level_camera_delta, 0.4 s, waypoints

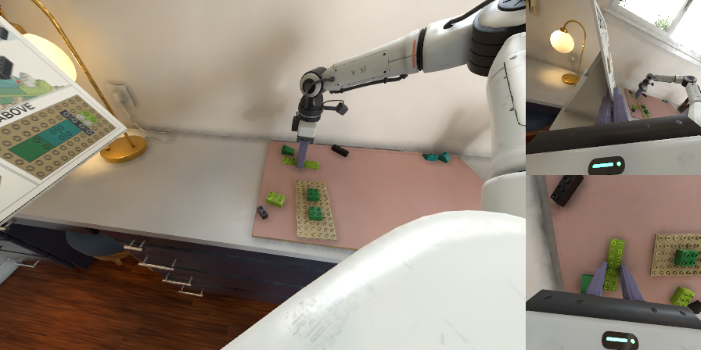R 134 413 481, 0 100 0, -25 0 -97, 31. L -408 55 -34, 29 22 93, 85 -50 -15, 3. Base. Camera 439, 0 71 70, 100 0 0

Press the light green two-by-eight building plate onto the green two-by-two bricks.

R501465495500496500469 L500499500501500500497 B500500500
